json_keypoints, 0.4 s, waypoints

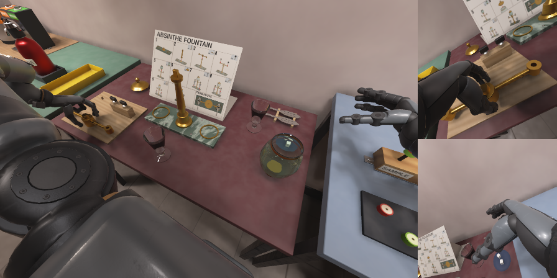R 578 -96 270, 22 91 -34, 97 -21 7, 96, tips 17 -13 122, 29 106 124, 6 107 125, -18 107 121. L 277 750 44, 1 -18 -98, -100 -7 0, 55, tips 17 -11 123, 27 -82 124, 6 -83 125, -13 -41 67. Camera 115 40 541, 53 33 -78, 53 -85 0
{"right": {"points": [551.4, -205.3, 311.4, 521.6, -83.4, 266.4, 634.7, -108.1, 274.2], "thumb": [16.8, -12.7, 121.9], "index": [29.1, 105.9, 123.5], "middle": [5.6, 107.0, 124.6], "ring": [-18.0, 106.8, 121.1]}, "left": {"points": [275.4, 771.0, 162.4, 239.6, 747.0, 44.2, 314.6, 752.6, 44.3], "thumb": [16.7, -10.8, 123.1], "index": [26.8, -82.3, 124.4], "middle": [5.6, -82.7, 124.7], "ring": [-13.1, -40.6, 66.5]}}

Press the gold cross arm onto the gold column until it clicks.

{"right": {"points": [551.3, -205.4, 311.4, 521.5, -83.5, 266.4, 634.6, -108.2, 274.3]}, "left": {"points": [274.8, 771.6, 162.1, 246.0, 747.7, 43.8, 309.0, 752.3, 44.4], "thumb": [16.7, -17.8, 124.1], "index": [26.8, -77.3, 125.4], "middle": [5.6, -77.7, 124.7], "ring": [-13.3, -40.6, 66.6]}}
